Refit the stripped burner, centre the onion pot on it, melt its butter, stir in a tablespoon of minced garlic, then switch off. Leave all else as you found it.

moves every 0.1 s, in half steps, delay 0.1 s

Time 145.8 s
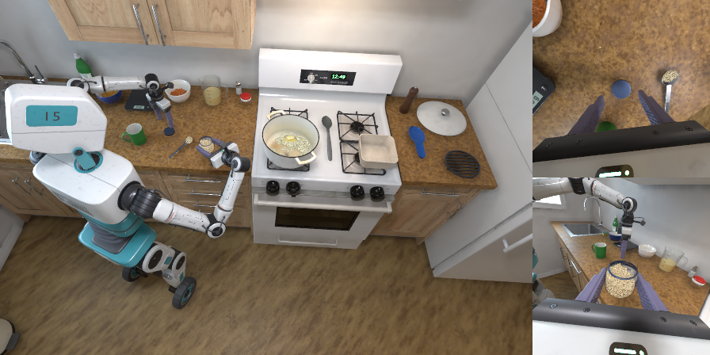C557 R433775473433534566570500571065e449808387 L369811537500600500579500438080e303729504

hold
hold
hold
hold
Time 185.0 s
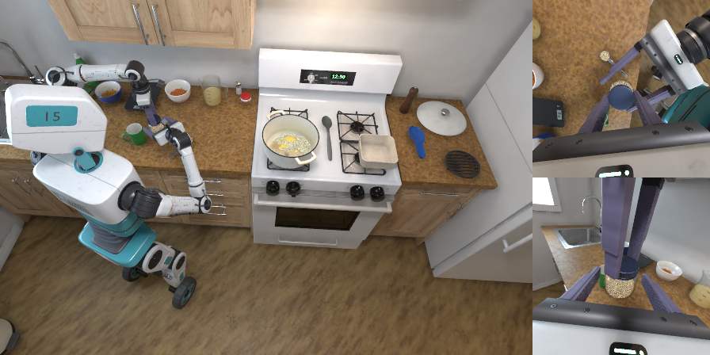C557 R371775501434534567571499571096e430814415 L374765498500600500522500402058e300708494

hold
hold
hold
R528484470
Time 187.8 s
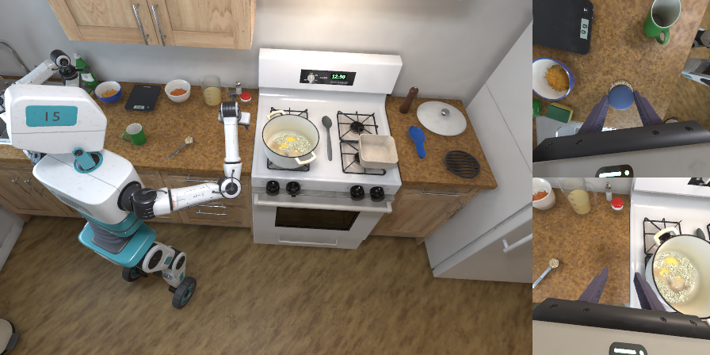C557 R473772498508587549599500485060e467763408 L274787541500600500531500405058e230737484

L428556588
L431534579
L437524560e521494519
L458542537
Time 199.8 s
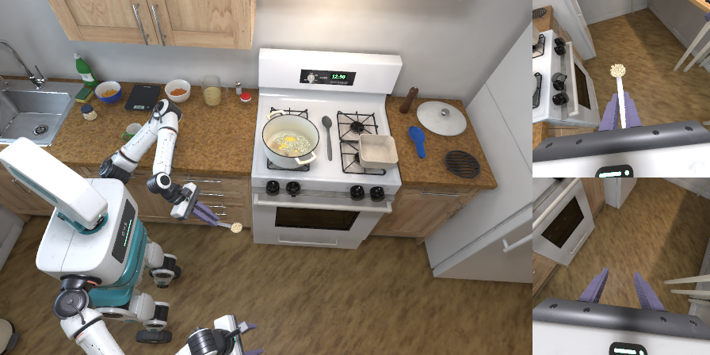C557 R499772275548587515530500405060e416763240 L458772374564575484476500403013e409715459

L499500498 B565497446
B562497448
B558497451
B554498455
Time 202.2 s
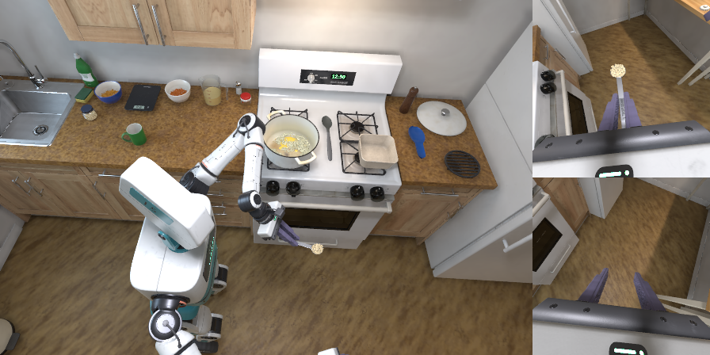C557 R569772255548587513525500403060e484763224 L533772355563575481471500404013e489715443

R501500502 B524502572
B525502575
B526501577
L498500501 B526502579
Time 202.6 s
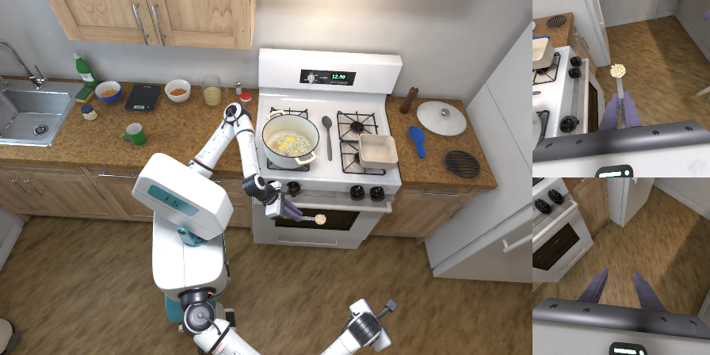C557 R598772296543587524549500413060e519763243 L538772384566575497496500400013e475715457

B526502581
L500500503500498500500 B527502582
B527502582
R500500500 B527502582
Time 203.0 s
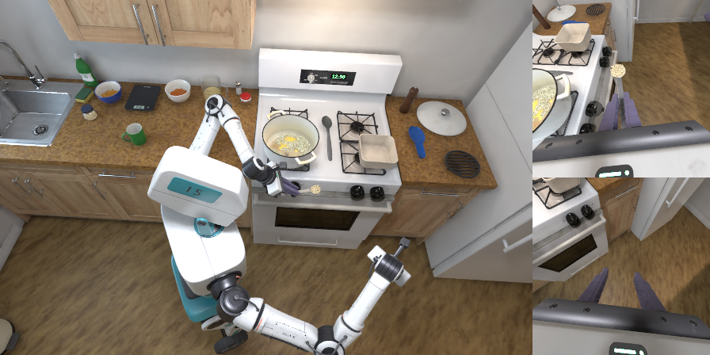C557 R616772343536587535569500428060e553763271 L535772413564575514522500402013e456715468

B527502582
B527502581
B526502579
B525502577
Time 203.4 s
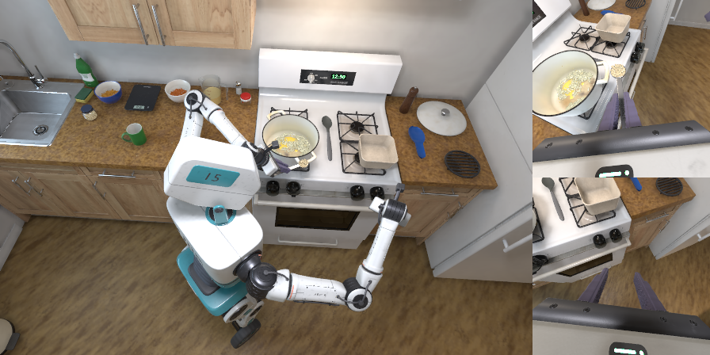C557 R621772394526587542585500447060e578763308 L525773441559575530546500411013e435715474

B524502575
B524502572
B523501568
B521501563
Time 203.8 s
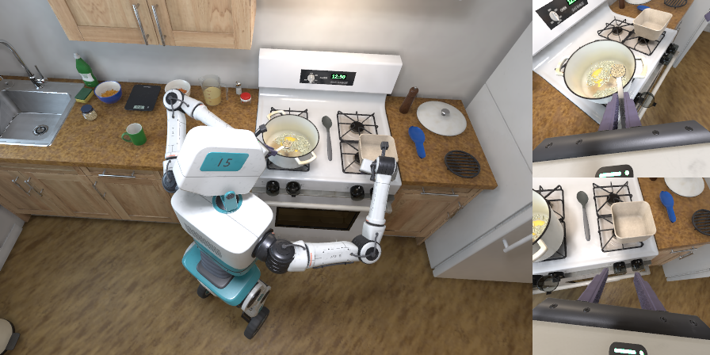C557 R614772439516587547595500468060e593763346 L510773463550575542565500424013e415715474

B519501559
B518501555
B516501550
R502500499 L502500499 B515501545
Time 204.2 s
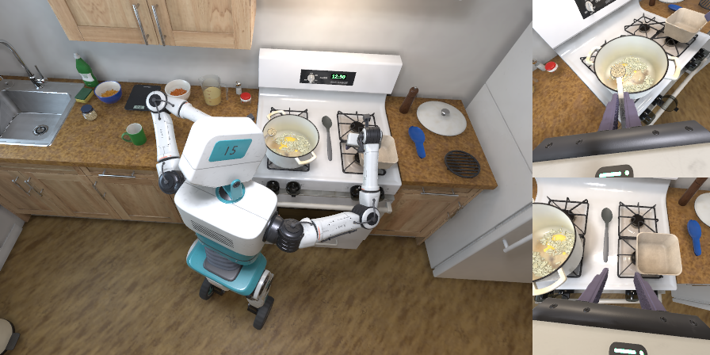C557 R602772472507587549599500486060e598763379 L495773478542575551577500437013e399715471

B513500539
B511500533
R500500497 B509500526
R500500497 B507500520
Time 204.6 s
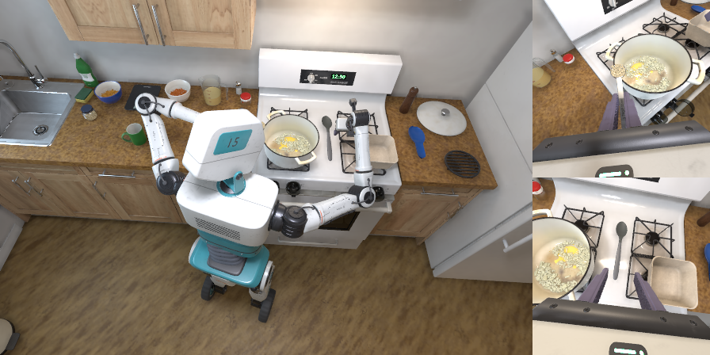C557 R592772492501587550600500497060e597763401 L485773485536575555584500446013e389715468

L502500499 B504500514
R503500498 L503500500500502500500 B502500508
L502498499
hold
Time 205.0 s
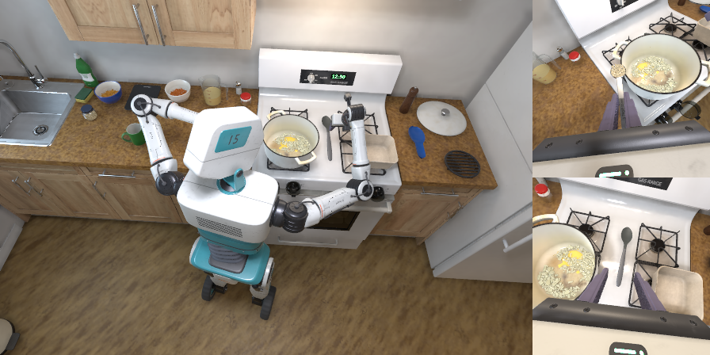C557 R588772498499587550600500501060e597763408 L482773488534575556586500449013e386715466

hold
R500500500500502500500 L500500500
hold
hold
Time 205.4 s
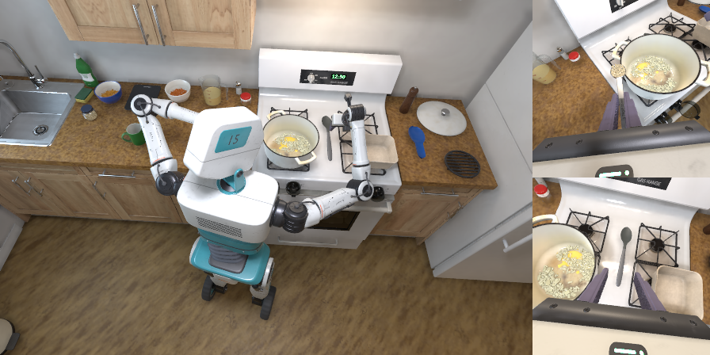C557 R588772498500587550600500500060e597763408 L482772487534575556586500448013e386715466

R502538523497500502497
R504576544492502506494
R504592554491502509500
R504588554493502507491
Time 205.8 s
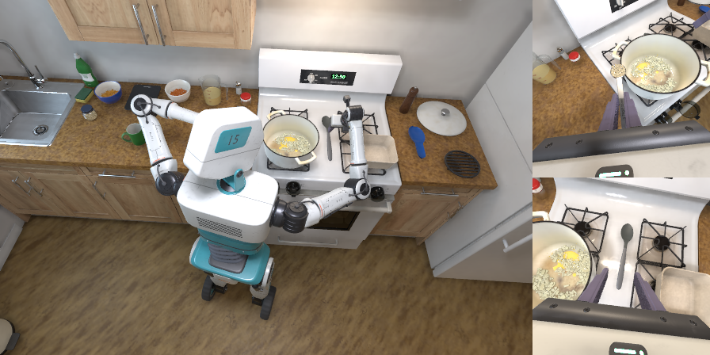C557 R589783504497589546600503499060e595765411 L482773488534575556586500448013e386715466

R504588551493502505500
R505586548493502505495
R504588537
R501588522498500501495
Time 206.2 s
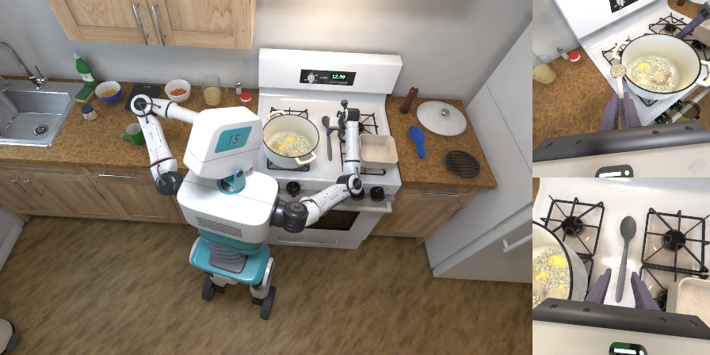C557 R590803515493591541600508498046e589770418 L482773488534575556586500449013e386715466

R500586507
R501580502
R501564502
R500544500
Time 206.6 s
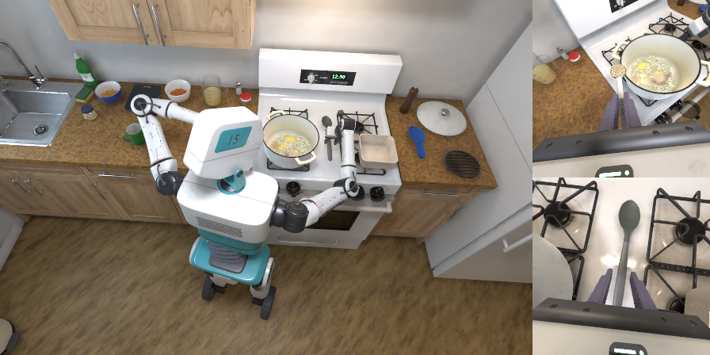C557 R590819517493591540600508498041e587777417 L482772487534575556586500448013e386715466

R500524500
R502510499
R500502500
hold
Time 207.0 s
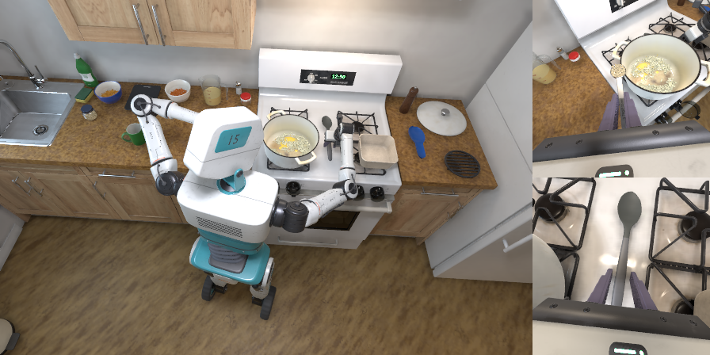C557 R590826517493591541600508498041e587779416 L482773487534575556586500448013e386715466

R500500500500500500460
hold
hold
hold
hold
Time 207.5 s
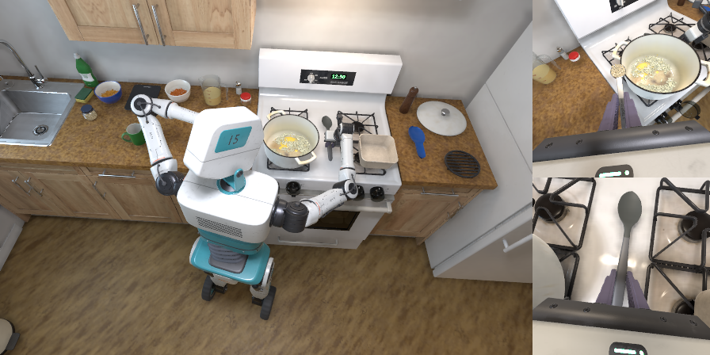C557 R590826517493591541600508498024e587779416 L482773487534575556586500448013e386715466

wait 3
R500454500
R500410500
R500392500e499460520
R500398500
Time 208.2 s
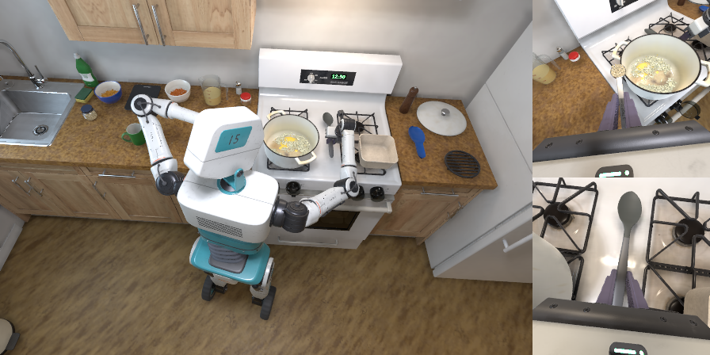C557 R590819517493591541600508498023e588775417 L482773488534575556586500448013e386715466

R498400501
R498400497501502502500
R496406491498506504500
R495414486494510509500
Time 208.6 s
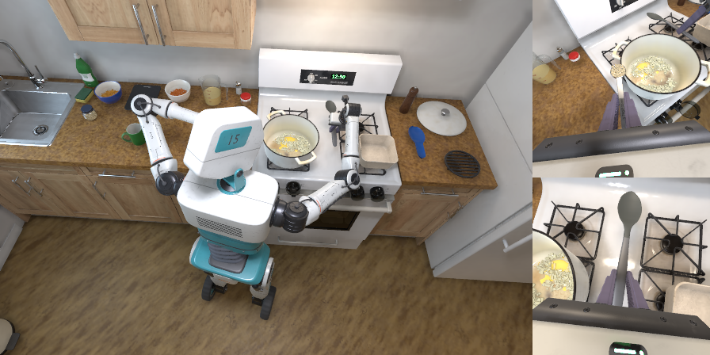C557 R590794517493591541600509497023e587765422 L482773488534575556586500448013e386715466

R494434485490520517500
R491450484486530525500
R490458483484534529500
R491458480484534529500
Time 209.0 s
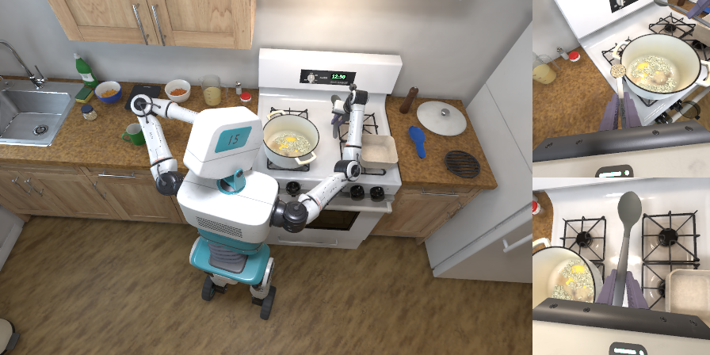C557 R588780514488593536597518485023e585754426 L482773487534575556586500448013e386715466

R489458478484534529500
R489458478484534529500
R488458476484534529500
R487458478481534528500
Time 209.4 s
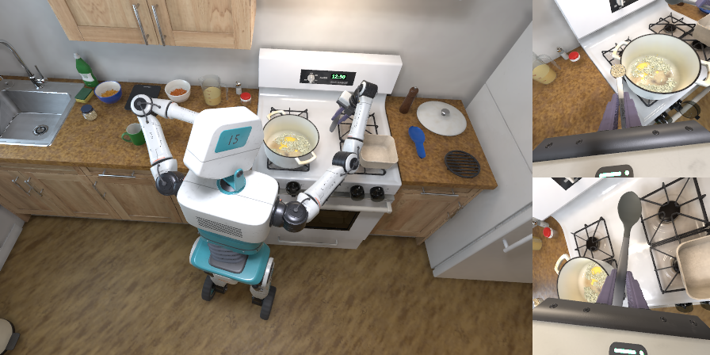C557 R586769508474592528581537454023e581745429 L482773487534575556586500448013e386715466

R489458478481534528500
R488456479484536529500
R489456478484536529500e505468487
R489456478484534529500e511466480
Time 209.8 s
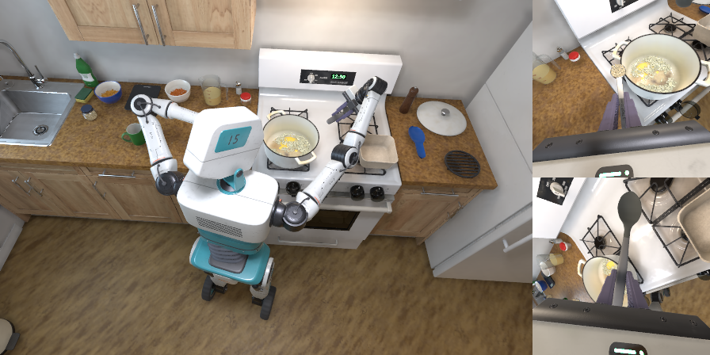C557 R583759504460588525555544429023e579737429 L482773488534575556586500448013e386715466

R489454478484534529500e511470480
R488456479484534529500e515478480
R489456481482534530500e515488477
R491454480482534530500e520498476
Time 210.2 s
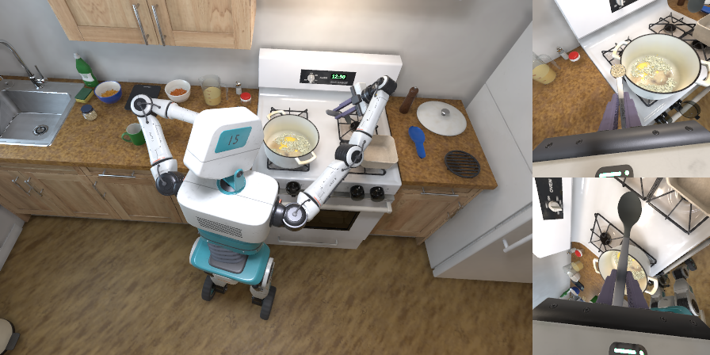C557 R580750499448581526524543413023e581730424 L482773487534575556586500448013e386716466

R489454481484534529500e527508476
R489456481484534529500
R489456481482534530500
R492456481482536530500
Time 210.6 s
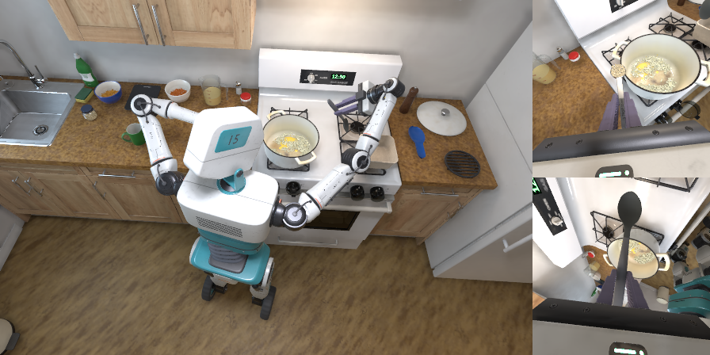C557 R578740494438572531490532406023e587731419 L482773487534575556586500448013e386715466

R492454481482536530500
R492454481483534532500
R493454483483534532500
R493458483484532529500
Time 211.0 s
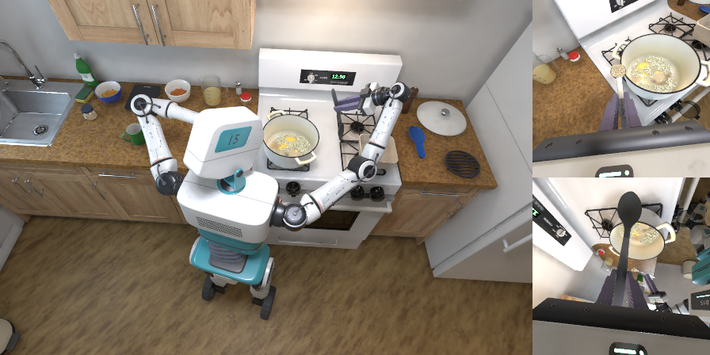C557 R576730490432562540459514410023e593735413 L482773487534575556586500448013e386715466

R495474489490520517500
hold
hold
hold
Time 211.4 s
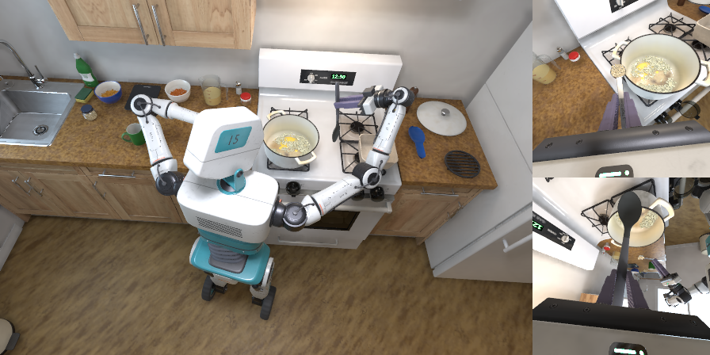C557 R575724488431556546445501417023e596738408 L482772487534575556586500448013e386715466

L532504514505520507500
L565508530511540512500
R501500502498500501500 L577512536512548514500
L573510534512548514500
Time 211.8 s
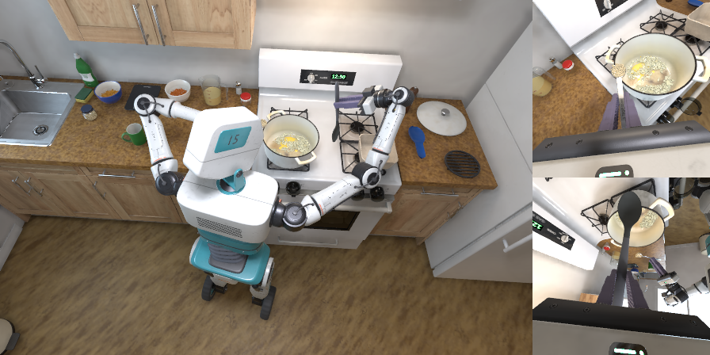C557 R575724488431556546445501417023e596738408 L489773491538575553577506436013e389717469

L559506532518548514500
L544504530526548516500e517506507
L530502525533550518500
L522498521538550519500
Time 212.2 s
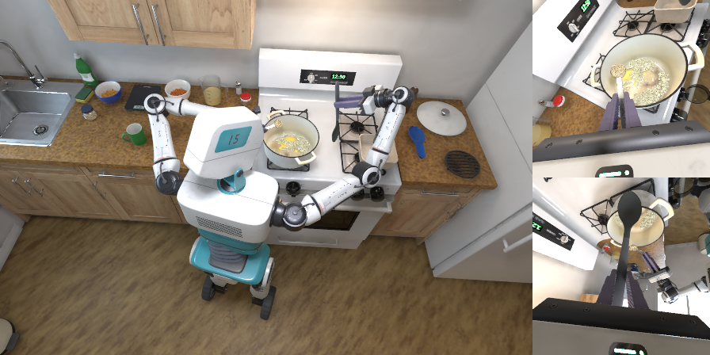C557 R575724488431556546445500417023e596737409 L502776498548574547547524415013e395720472

R500500500 L518498522541548520500
L516498523541548520500
L515498521540548518500
L516498518540548518500e490500497
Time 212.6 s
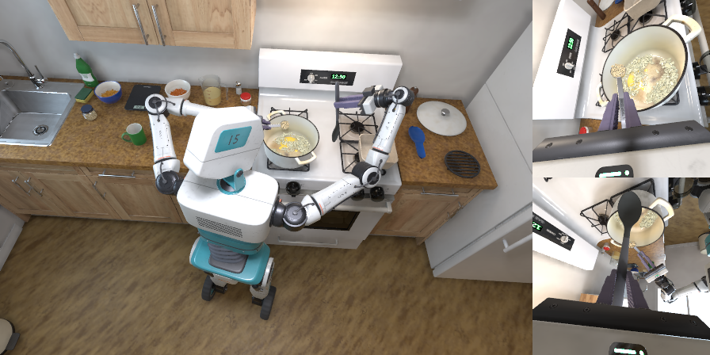C557 R575724488431556546445500417023e596737409 L507775503555567549508555417013e395721473

L519496516541548520500
L521494512541546520500
L525492507544540518500
L530488504548536515500
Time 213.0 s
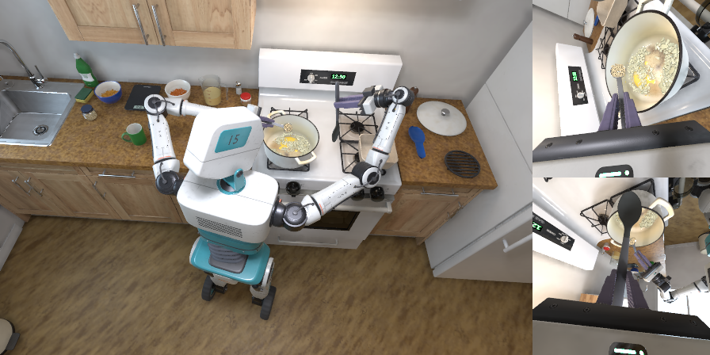C557 R575724488431556546445500417023e596738409 L511775506564561547471576441013e394721472

L534488500548534515500
L535486497548534515500e518492502
L535486497548534512500e517492500
L532486497548534512500e513496501
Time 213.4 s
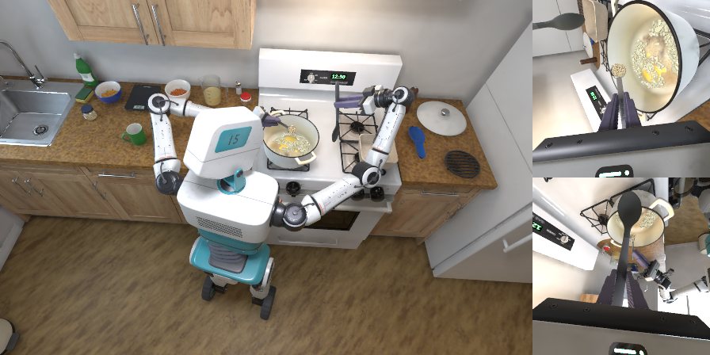C557 R575724488431556546445500417023e596737409 L517772507569552550453585477013e398720473

L524488495546534514500
L517490496543530512500
L508492497535520507500
L500494497528514505500
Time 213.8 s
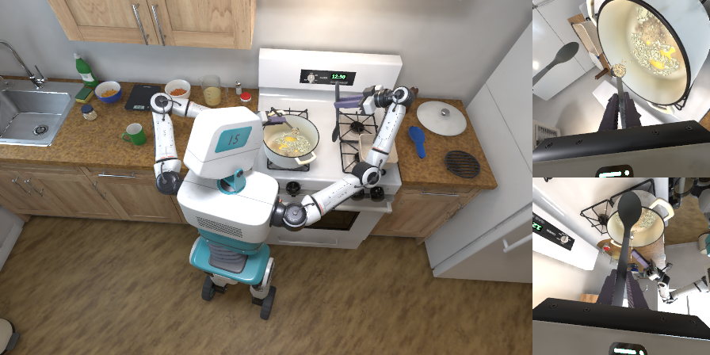C557 R575724488431556546445500417023e596738409 L524769506578540547444578526013e399720473

L496494498527510503500e484528509
L493496497526510501500e478540511
L490498497526510501500e475544510
L490498497526510501500e474544509
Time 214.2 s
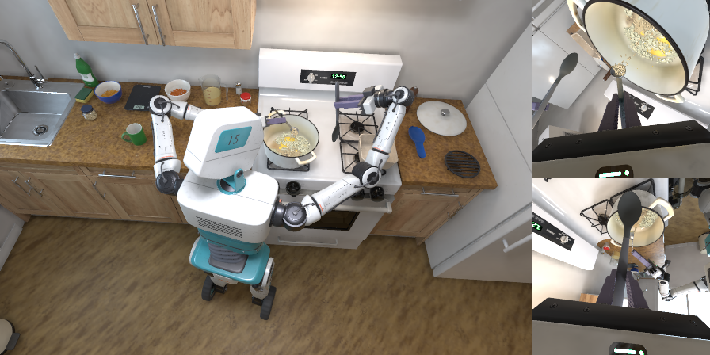C557 R575724488431556546445500417023e596738409 L523768505582533548445569547013e396726475

L490498497526510501500e473546507
L490496497526510501500e473564507
L490496497526510501500e470586506
L489498498524510500500e470598502
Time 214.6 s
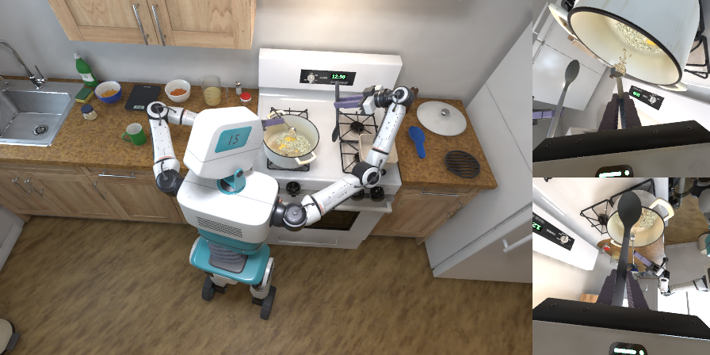C557 R575724488431556546445500417023e596738409 L521768504585525547448556564013e390737476

L485498496523508498500e468614493
L482500496524506495500e474628484
L479500498524504495500e479628473
L479500498524504495500e483618466
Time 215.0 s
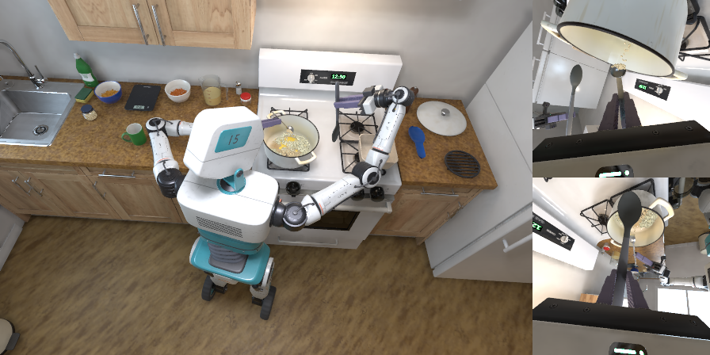C557 R575724488431556546445500417023e596738409 L519767504588517545452546575013e384761475

L479502498524504493500e489612456
L478502496526504491500e493608449
L475502496529502492500e491598443
L473504497527502493500e492580444
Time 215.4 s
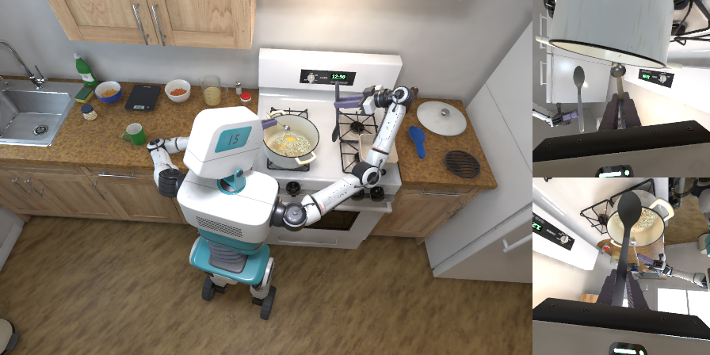C557 R575724488431556546445500417023e596738409 L513768503590504544457531585013e380785466

L484502499517500496500
L496500501506500498500
L502500499
hold
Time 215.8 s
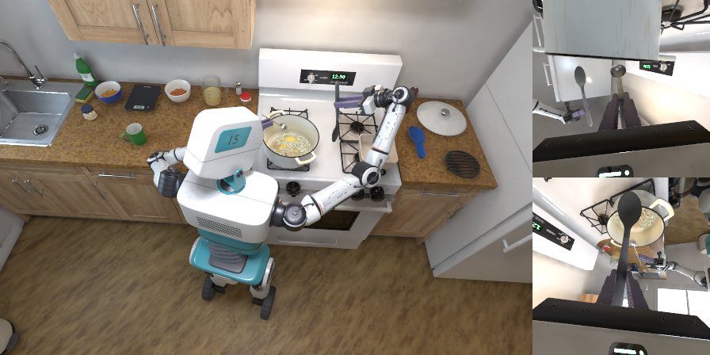C557 R575724488431556546445500417023e596738409 L509768503590495543459521589013e379796459

hold
hold
hold
hold
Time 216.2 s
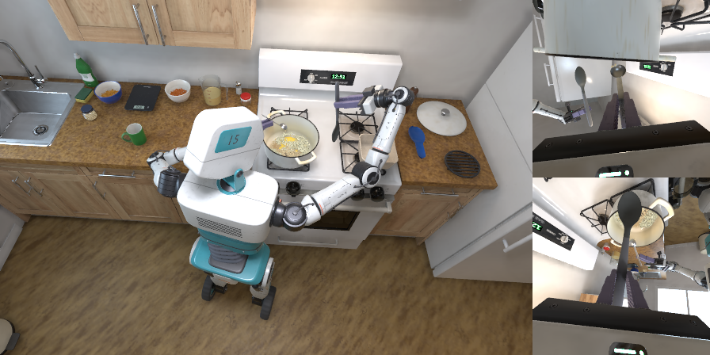C557 R575724488431556546445500417023e596738409 L510768503590495543459521589013e379796459

L492492513474494499500e512504504
L484486526448486500500e523496515
L482486527440486501500
L484486526438486500500
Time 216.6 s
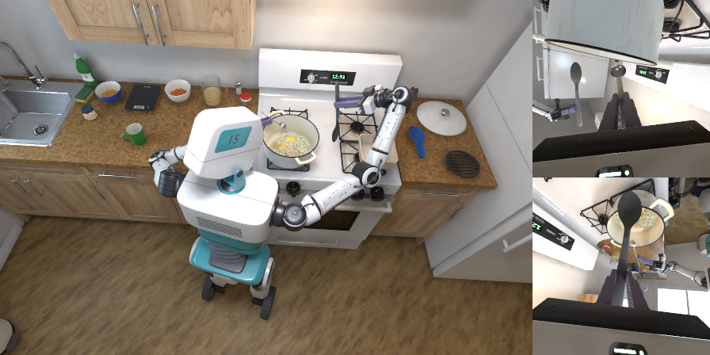C557 R575724488431556546445500417023e596737409 L508767505588504548455538581013e381795460

L481488526438484500500
R492500503 L480488524440484501500e522456538
R456500514 L478492518440486501500e517452534
R415502526 L474496516440484498500e516460526
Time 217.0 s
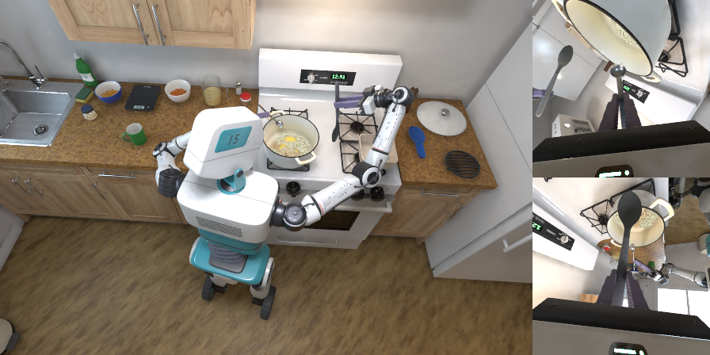C557 R575724488431556546445500417023e596738409 L504764510583524550448566554013e387787468

R397504531 L466496514447474491500
R397502531 L459498512452464485500
R399502530 L453504506456460482500
R403506529 L448510503456460482500
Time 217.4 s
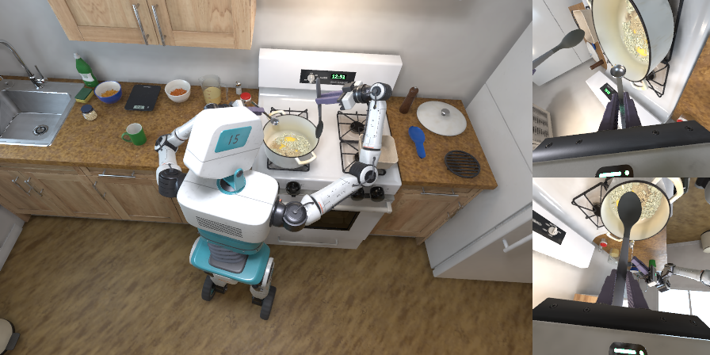C557 R554725495431556546445500417023e594741412 L497763514575544550447585506013e389782472

R420528522 L447512501456458482500
R446554511 L448512500456458482500
R489576495 L450512499456460482500
R520588483 L449514497456460482500
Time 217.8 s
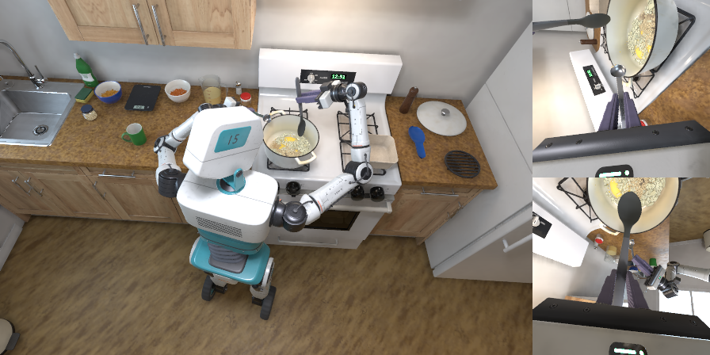C557 R536731500431556546445500417023e593746416 L485766514565552555464585462013e388783471

R534592478 L448514495456460482500
R534592478 L445514495456460482500e500508497
R528584480 L431524493466466483500
R521572485 L415534491478472483500
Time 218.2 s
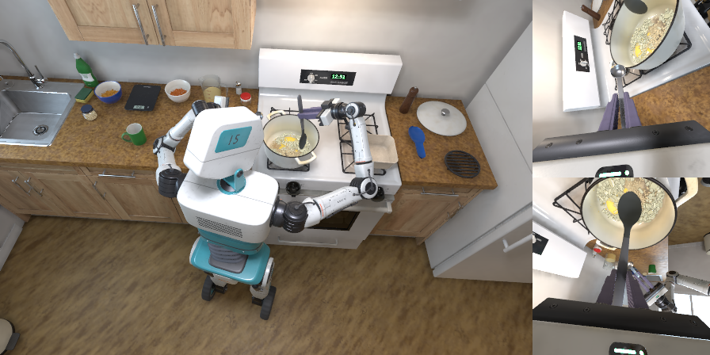C557 R541749496431555546445500417023e599758405 L475768514557561555489572431013e387783470

R505554504 L407536490483476483500
R487538524 L408536487483476483500
R459524546 L407538490483476483500e436532423
R434508559 L409538489483476483500e447534418
